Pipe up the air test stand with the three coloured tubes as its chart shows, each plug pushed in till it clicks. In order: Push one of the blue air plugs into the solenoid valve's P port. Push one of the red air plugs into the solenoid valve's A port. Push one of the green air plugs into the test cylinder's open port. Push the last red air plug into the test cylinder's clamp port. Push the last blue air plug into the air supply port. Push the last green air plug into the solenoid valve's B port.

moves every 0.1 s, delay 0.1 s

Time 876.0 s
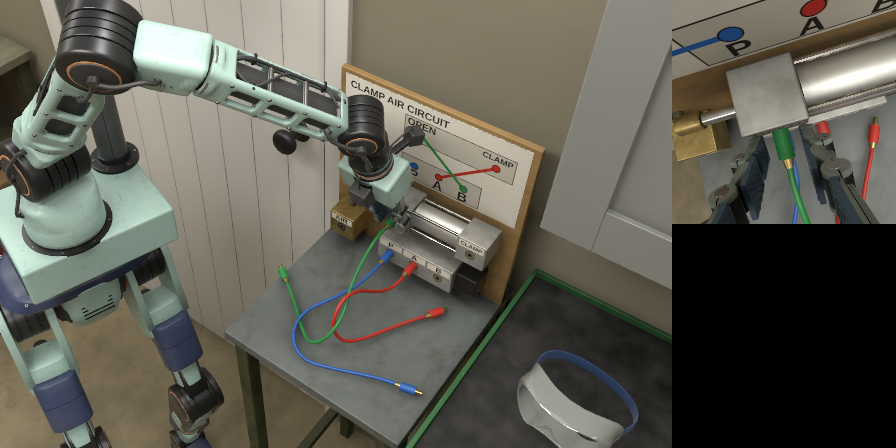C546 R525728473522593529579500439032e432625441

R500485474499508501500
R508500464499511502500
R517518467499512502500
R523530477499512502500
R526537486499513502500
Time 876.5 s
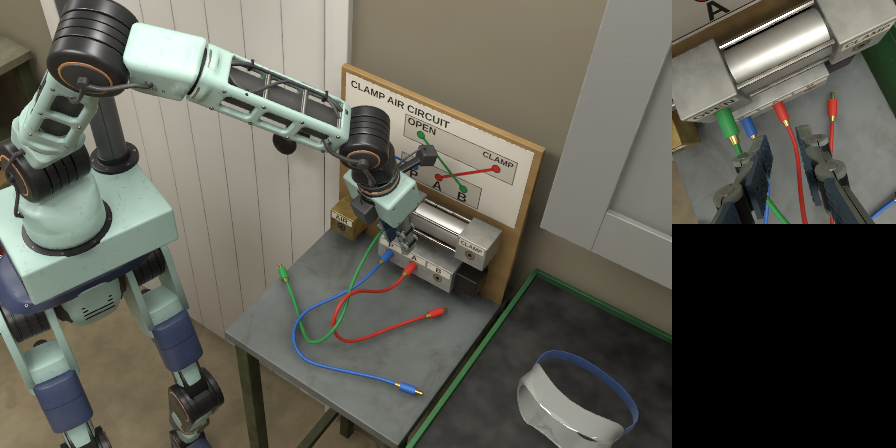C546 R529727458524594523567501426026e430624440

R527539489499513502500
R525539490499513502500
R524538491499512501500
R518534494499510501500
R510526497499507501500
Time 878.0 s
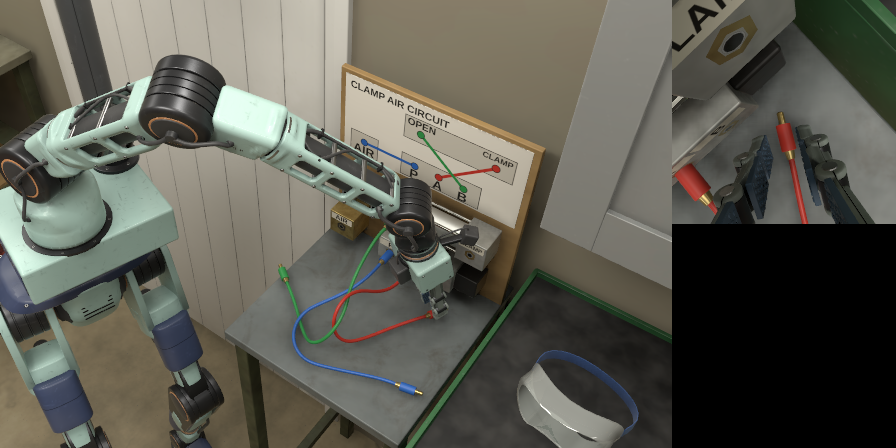C546 R544759451524596514545502411026e453644440

R500512500500500500500
hold
R500502499
R500500500
R500500500500500500474
hold
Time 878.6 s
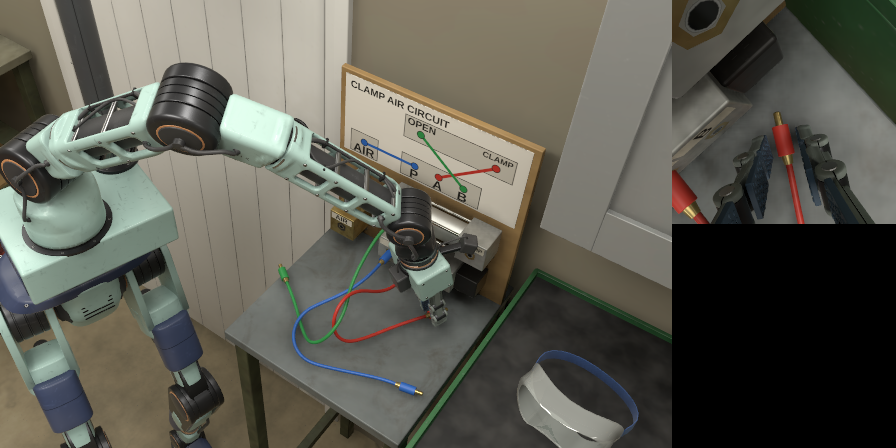C546 R544763451523596514546502411026e455647440

R500500500
hold
hold
hold
hold
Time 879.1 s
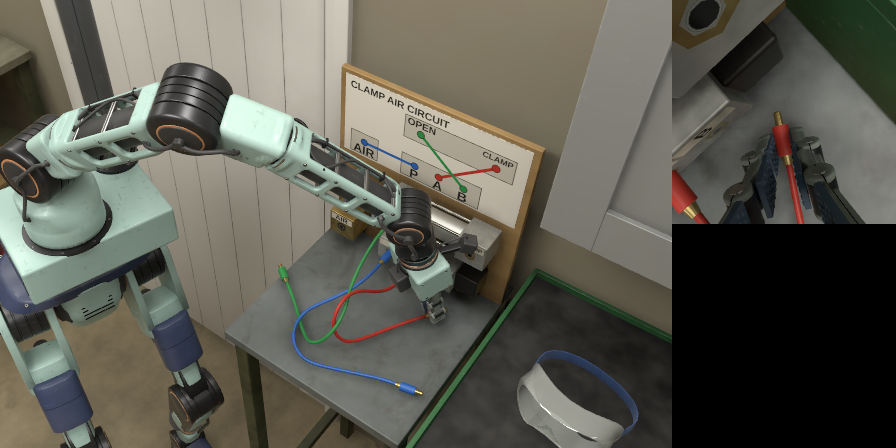C546 R544763451523596514546502411014e455647440

hold
R498485498500498499500
R496469495501494498500
R497457491502487497500
R500452488502481496500
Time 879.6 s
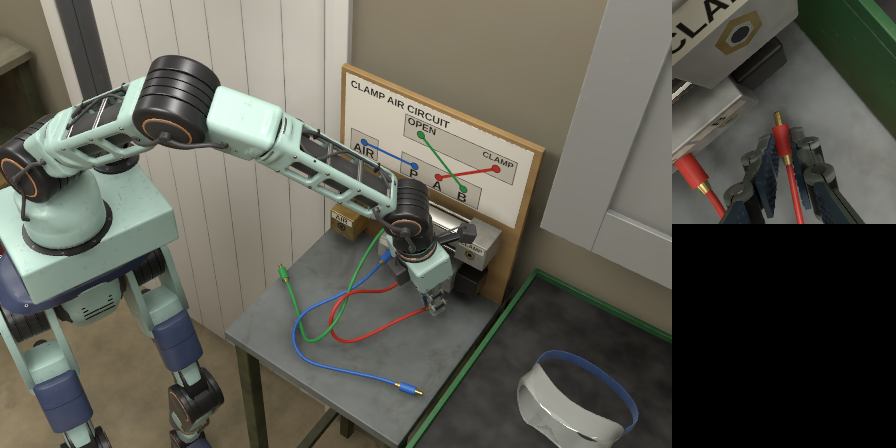C546 R543754450524596516551501414014e452643438

R504449486503478495500
R506451487504478495500
R509461493503482496500
R510475501503487497500
R507488504501493499500
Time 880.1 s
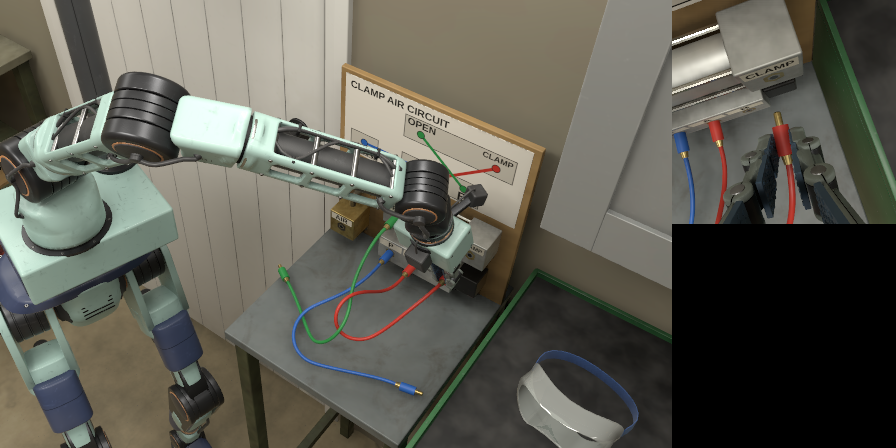C546 R546730444523593530579500438014e445642429

hold
hold
hold
R505500501501500500500
R509500504
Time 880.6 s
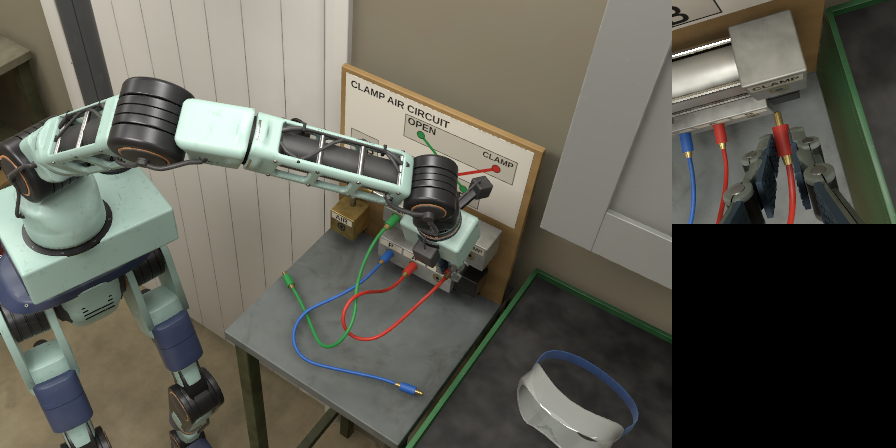C546 R547728445523592531581500441014e446644429

R509500506
R507500506
R505500505
R504500504
R504500505
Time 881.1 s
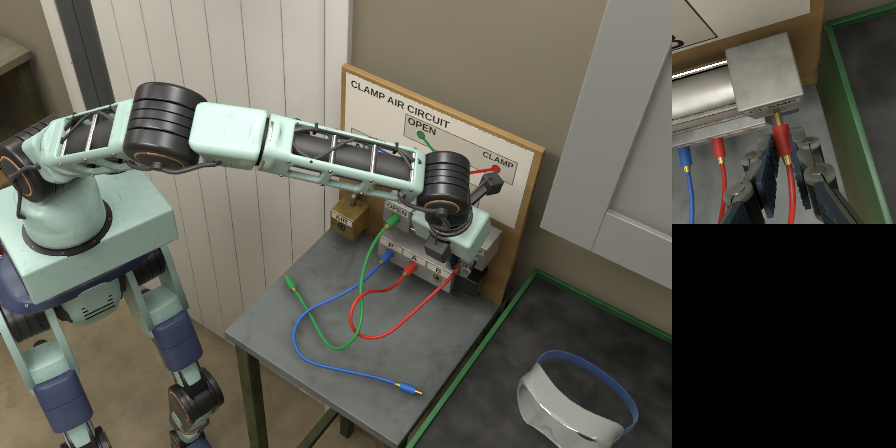C546 R551728448522592532581501441014e449647430

R504500506500500499500
R506498509501500498500
R509497513502499498500
R510496514503499498500
R510496515
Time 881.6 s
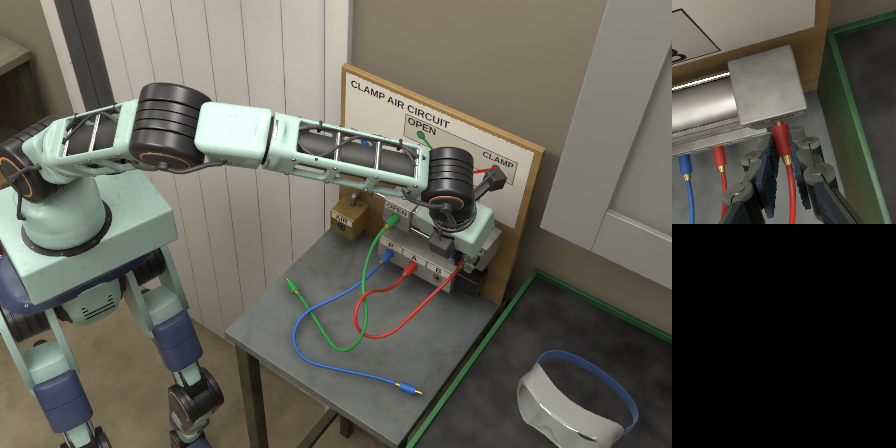C546 R553728450523592532582500442014e451647431

R508496513
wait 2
R506497509502500498500
R503499506501500499500
R501500502500500499500
R499501499499500500500
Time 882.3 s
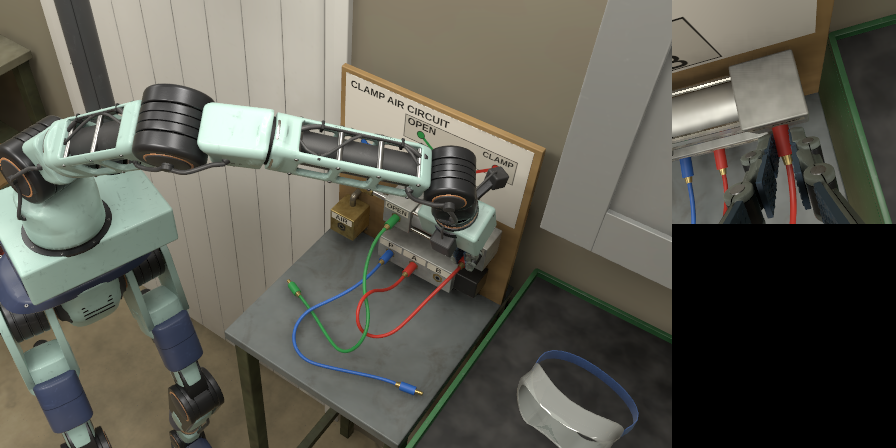C546 R553728451522592532581501442014e452648432

R499501499
hold
hold
R500501500500500500518
R500500500
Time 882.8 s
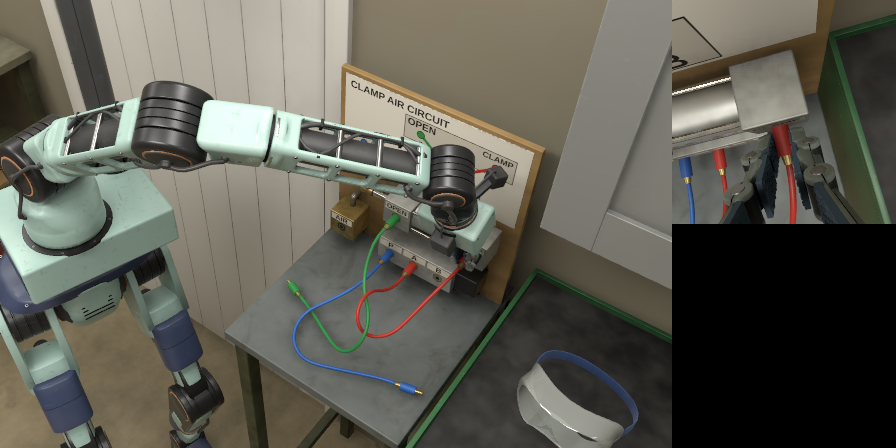C546 R553728451523592532581500442014e451647432

hold
R501499501
hold
hold
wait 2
R494489493500505500500
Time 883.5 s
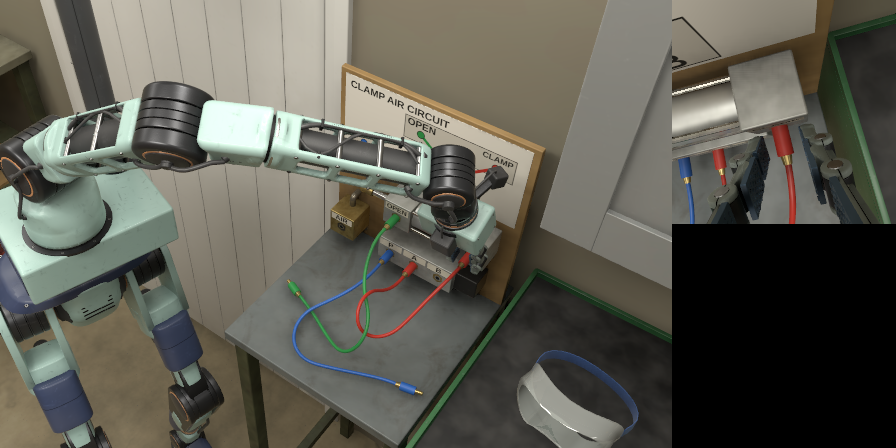C546 R553728451523592532581500442032e451648432

R488481484500512500500
R479487472499523501500
R474503463499532502500
R474516461500536501500
R475524463500537501500
